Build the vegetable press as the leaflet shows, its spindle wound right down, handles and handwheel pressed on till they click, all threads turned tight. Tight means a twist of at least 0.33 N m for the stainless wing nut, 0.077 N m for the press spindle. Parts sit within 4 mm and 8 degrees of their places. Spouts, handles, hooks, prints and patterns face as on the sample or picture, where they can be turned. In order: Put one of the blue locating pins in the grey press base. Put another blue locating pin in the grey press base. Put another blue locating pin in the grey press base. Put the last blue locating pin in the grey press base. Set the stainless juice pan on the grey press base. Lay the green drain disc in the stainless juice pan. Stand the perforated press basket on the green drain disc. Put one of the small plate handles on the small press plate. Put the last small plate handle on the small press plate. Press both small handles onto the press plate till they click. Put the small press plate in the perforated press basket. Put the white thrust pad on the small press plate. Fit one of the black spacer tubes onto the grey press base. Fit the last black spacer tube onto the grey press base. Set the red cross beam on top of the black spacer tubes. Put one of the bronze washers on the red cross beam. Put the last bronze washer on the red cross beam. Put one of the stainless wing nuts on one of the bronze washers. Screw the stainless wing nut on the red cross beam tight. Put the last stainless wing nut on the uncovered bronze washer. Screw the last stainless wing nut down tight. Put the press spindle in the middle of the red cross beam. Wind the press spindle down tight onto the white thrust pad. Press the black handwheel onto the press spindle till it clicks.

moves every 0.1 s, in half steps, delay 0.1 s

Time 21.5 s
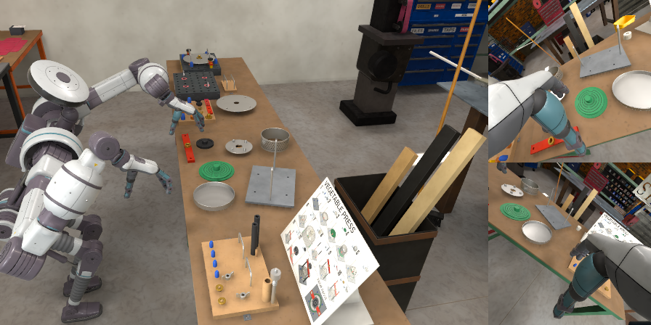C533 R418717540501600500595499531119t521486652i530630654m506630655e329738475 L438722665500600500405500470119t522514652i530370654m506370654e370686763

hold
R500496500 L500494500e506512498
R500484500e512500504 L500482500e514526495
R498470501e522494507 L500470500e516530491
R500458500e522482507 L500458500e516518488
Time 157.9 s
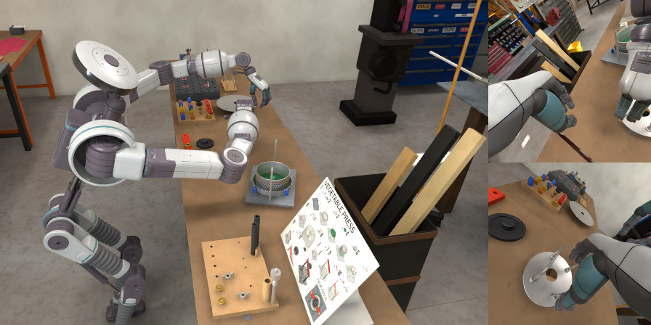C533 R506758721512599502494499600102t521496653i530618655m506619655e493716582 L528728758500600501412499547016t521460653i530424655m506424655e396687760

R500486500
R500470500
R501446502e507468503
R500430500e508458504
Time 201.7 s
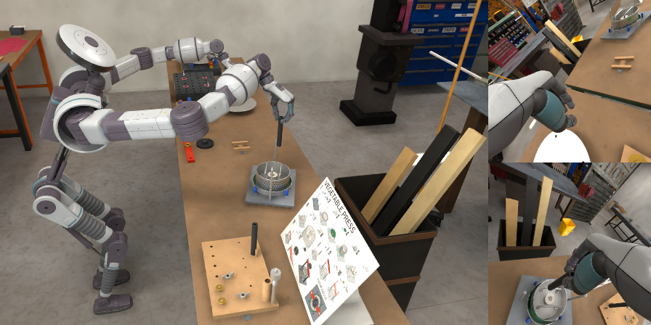C533 R546692649500600501587500450011t522541653i530572654m506572654e457659568 L490729816499600501411499546016t521460653i530424655m506424655e358687817

R500498583500518500500
R500512552499510498500
R500514524499504498500
R501514504
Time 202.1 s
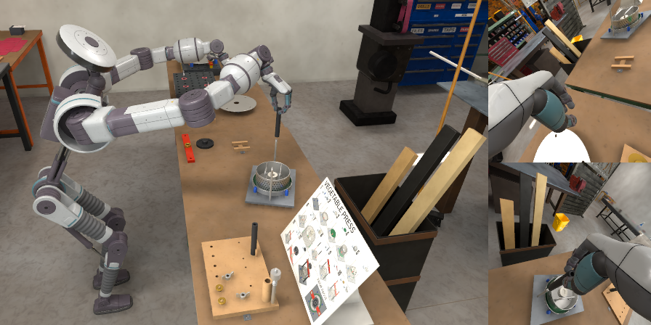C533 R546691667500600501580500440011t522541653i530572654m506572654e461656587 L490728817500600500411499546016t521460653i530424655m506424655e358687817

hold
R500500500
hold
hold
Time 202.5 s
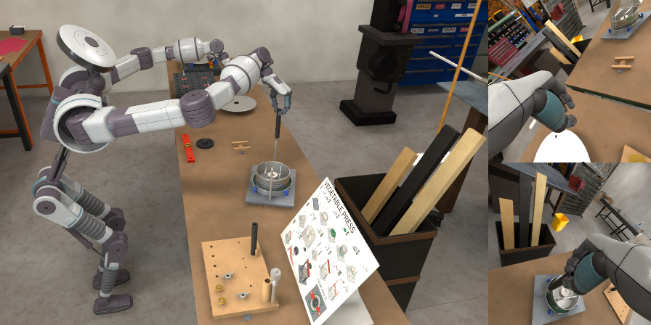C533 R546693667500600500579500439011t522541653i530572654m506572654e461657588 L490728816500600501411499546016t521460653i530424655m506424655e358687817

hold
R499506498
R499510498498500501500
R499510498
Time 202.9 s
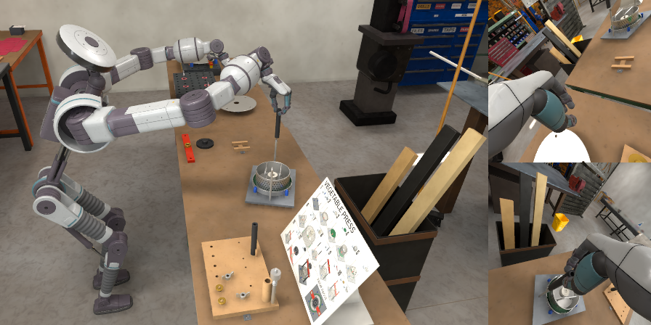C533 R546693667501600500579500439011t522541653i530572654m506572654e461657588 L490728817500600501411499546016t521460653i530424655m506424655e358687817

R498506501
R498510501
R500518500
R500536500
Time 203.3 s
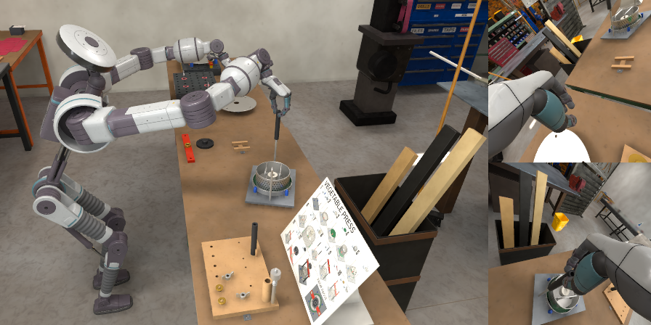C533 R545696667500600500579500439011t522541653i530572654m506572654e462658588 L490728817500600501411499546016t521460653i530424655m506424655e358687817

R500554500
R500572500e506530491
R500584500e506532491
R500590500e507534495
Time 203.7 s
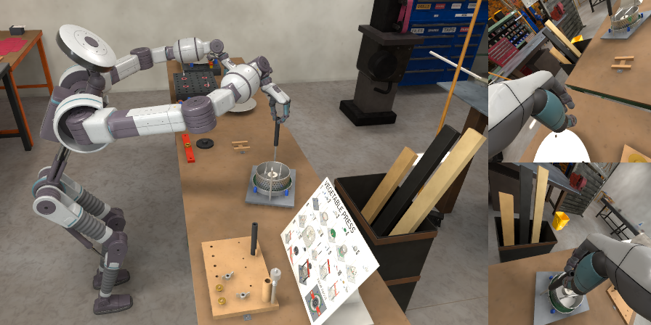C533 R545706667500600500579500439011t522541653i530572654m506572654e463664586 L490728816500600501411499546016t521460653i530424655m506424655e358687817

R499596498
R500586500
R499592498
R500578500e506532501
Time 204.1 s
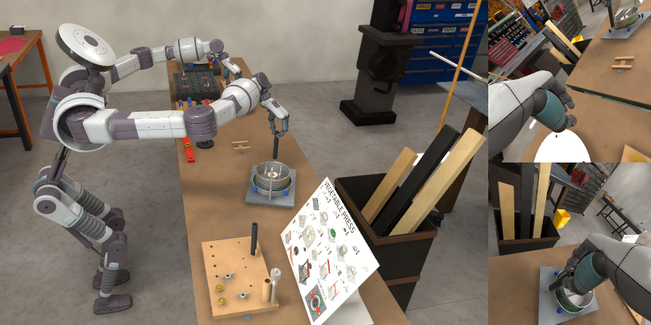C533 R545725667500600500579500439011t522541653i530572654m506572654e464672585 L490728817500600501411499546016t521460653i530424655m506424655e358686817

R500562500
R498542501
R500522500
R498510501
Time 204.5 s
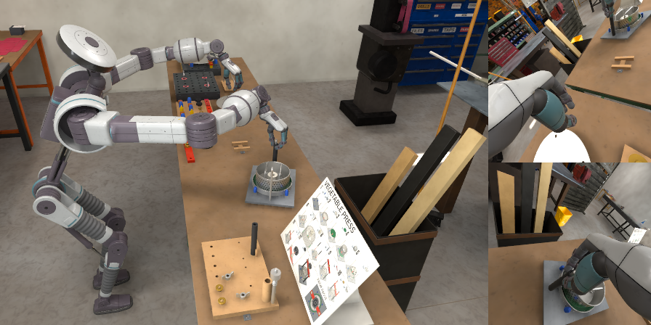C533 R545739667500600500579500439011t522541653i530572654m506572654e464678584 L490728817500600501411499546016t521460653i530424655m506424655e358687817

hold
R500504500
hold
R500504500t501509497i500495498m500496498
R500502500t500503499i500498499m500499499
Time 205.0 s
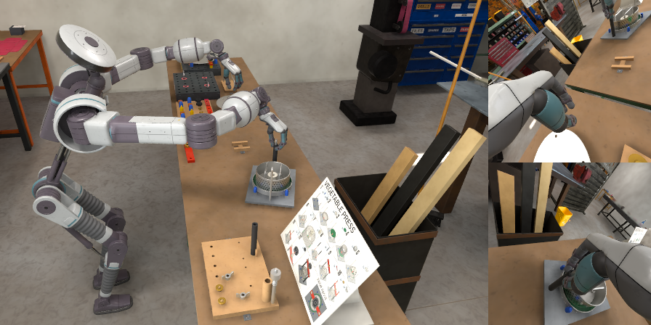C533 R545740667500600500579500439011t522541653i530572654m506572654e464679584 L490728817500600501411499546016t521460653i530424655m506424655e358687817

R500500500t500499500i500501500m500501500
hold
Rt500499500i500501500m500501500
Rt500499500i500501500m500501500
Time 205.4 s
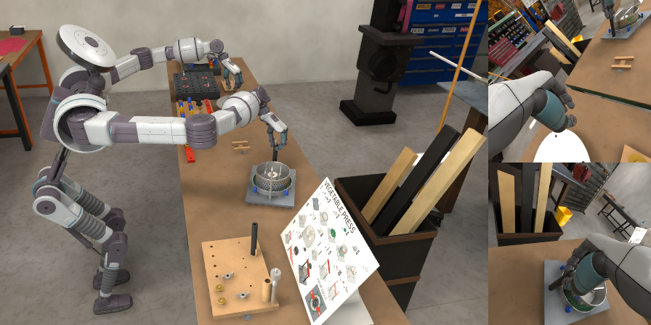C533 R545740667500600500579500439014t522539653i530573654m506573654e464679584 L490728816500600501411499546016t521460653i530424655m506424655e358687817

Rt500497500i500503500m500503500
Rt500493500i500509500m500509500
Ri499511500m500512500
Rt500496500m500509500
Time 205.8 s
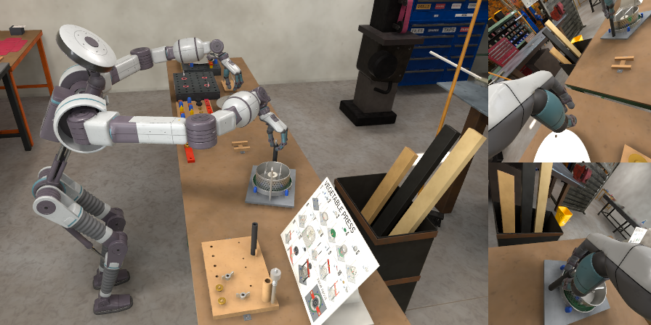C533 R545740667500600500579500439020t522536653i530577654m506577654e464679584 L490728816500600501411499546016t521460653i530424655m506424655e358687817

R498496501i500503500m500503500
R498482501i500499500m500499500
R500464500
R500444500
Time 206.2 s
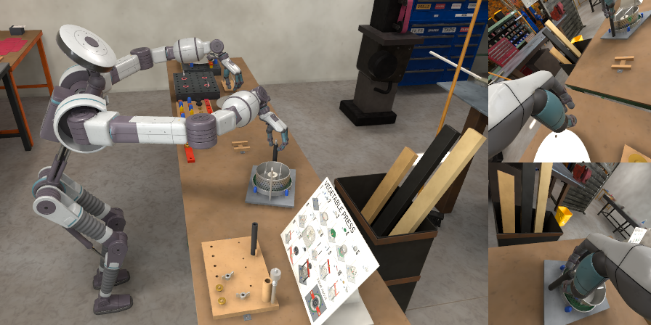C533 R545739667500600500579500439032t522532653i530584654m506584654e464678584 L490728816500600501411499546016t521460653i530424655m506424655e358687817

R500434500t500498500i500502500m500501500e498466504
R500436500e497462507
R499446496
R495460476500492500500
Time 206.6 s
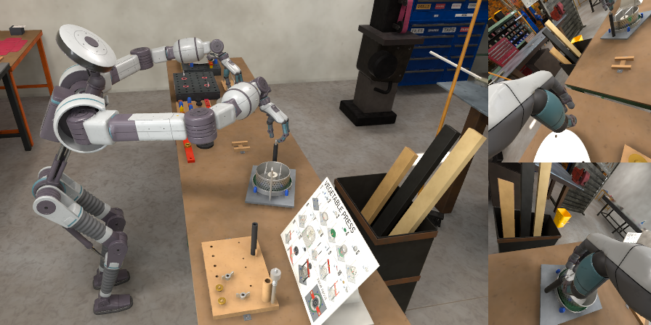C533 R545726667500600500579500439033t522531653i530585654m506584654e464672585 L490728816500600501411499546016t521460653i530424655m506424655e358687817

R490478451498482501500
R486486422500472500500
R478490400501466502500e460500374
R475496388501462502500e449502362
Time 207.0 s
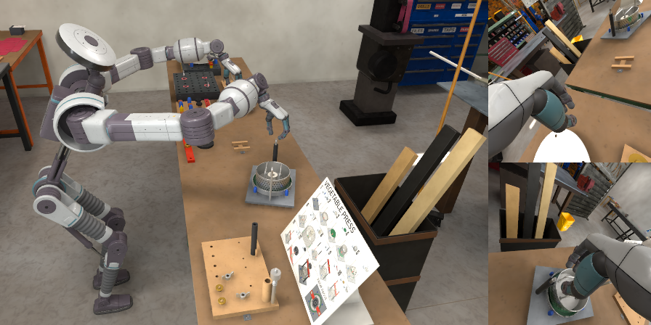C533 R543720659500600499586499449035t521530653i530585654m506585654e461670573 L490728817500600500411500546016t521460653i530424655m506424655e358686817

R473498389501460502500
R475500392503460500500
R475504392503460500500
R476510390501462502500e422518386
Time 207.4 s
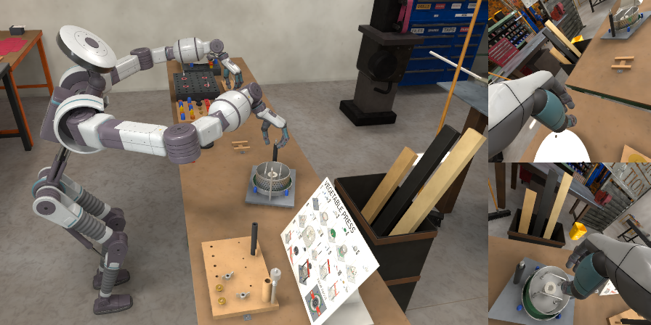C533 R538719636500600499597499475035t521530653i530585654m506585654e449672545 L490728816500600501411500546016t521460653i530424655m506424655e358687817

R476508390500462500500
R476506390500462500500
R476510390501460502500
R477506391501460502500
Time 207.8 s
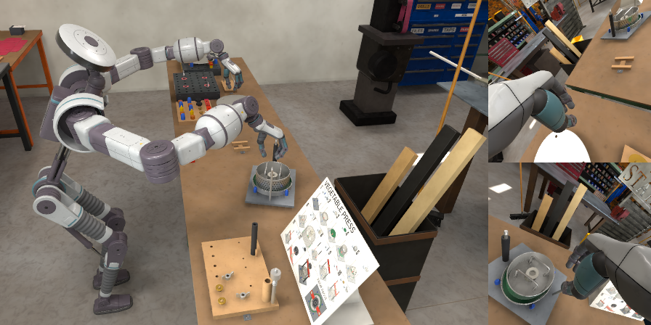C533 R533721613501600499600499503035t521530653i530585654m506585654e433677523 L490728816500600501411499546016t521460653i530424655m506424655e358687817

R477508391501462502500
R476508390501462502500
R476506390501460502500
R476508390501460502500
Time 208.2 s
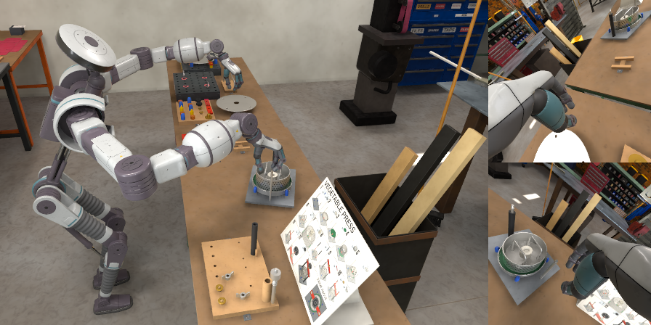C533 R529722590501600499595499531035t521530653i530585654m506585654e417682508 L490728816500600500411499546016t521460653i530424655m506424655e358687817

R477508391501462502500
R477508391501462502500
R477508391500460500500
R477508391500460500500
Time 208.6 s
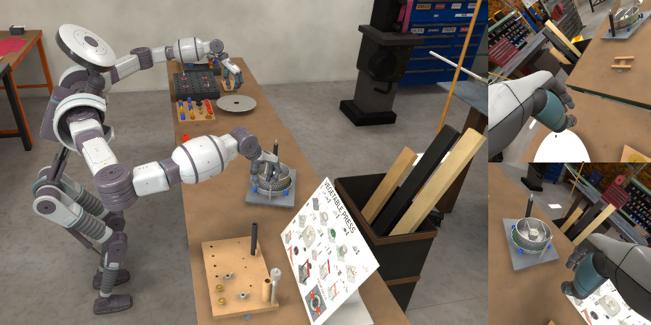C533 R524724567501600500582499557035t521530653i530585654m506585654e404685500 L490728816500600501411500546016t521460653i530424655m506424655e358687817

R477512391500462503500
R479512390500462503500
R477516391500460503500
R478518396498462501500
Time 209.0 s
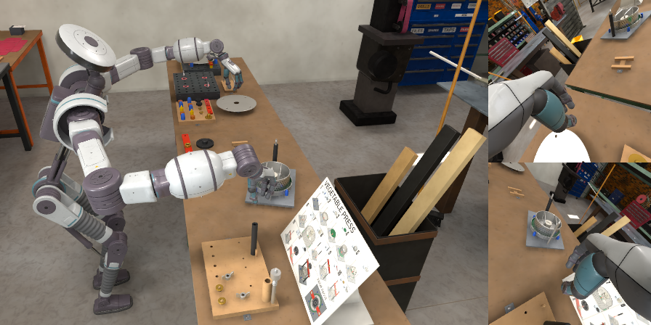C533 R520726544501600500563499577035t521530653i530585654m506585654e398686496 L490728816500600501411500546016t521460653i530424655m506424655e358687817

R479520405498464501500
R484522428500474503500
R490524455500484503500
R498518480497492502500
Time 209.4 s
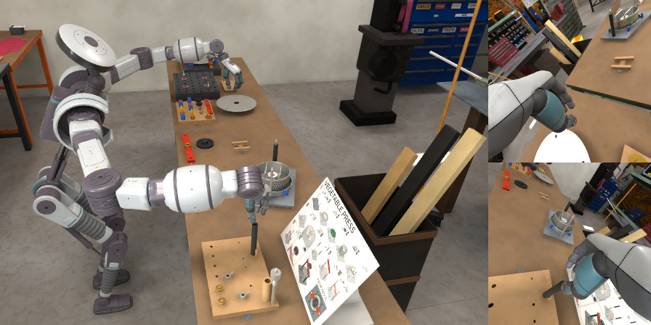C533 R516730524501600501542499591035t521530653i530585654m506585654e398686496 L490728816500600501411499546016t521460653i530424655m506424655e358687817

R500508493
hold
hold
hold
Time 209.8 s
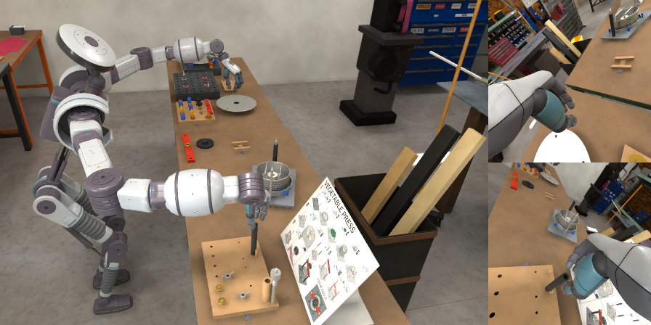C533 R516732521501600500539500592035t521530653i530585654m506585654e399686497 L490728817500600501411499546016t521460653i530424655m506424655e358687817

R497514502
R493526505501498502500
R494532502
R497528500500500500500t500502500i500499500m500499500
